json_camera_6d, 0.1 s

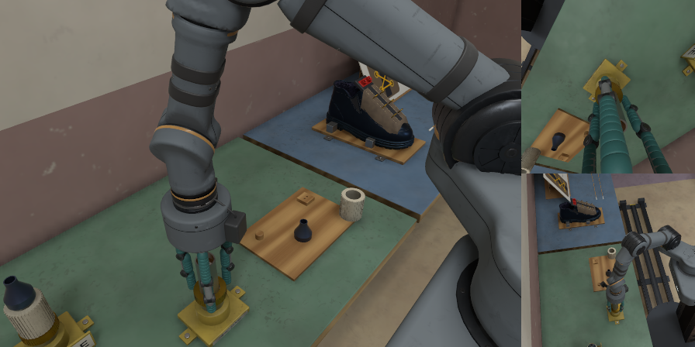R -88 197 659, 2 81 58, -77 38 -50, 54. Camera 620, -2 -81 -58
{"arm": {"position": [-0.088, 0.197, 0.659], "rotation": [0.634, 0.439, -0.637, -0.773, 0.384, -0.504], "gripper": 0.054}}

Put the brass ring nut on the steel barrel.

{"arm": {"position": [-0.089, 0.198, 0.660], "rotation": [0.535, 0.489, -0.689, -0.845, 0.329, -0.422], "gripper": 0.046}}
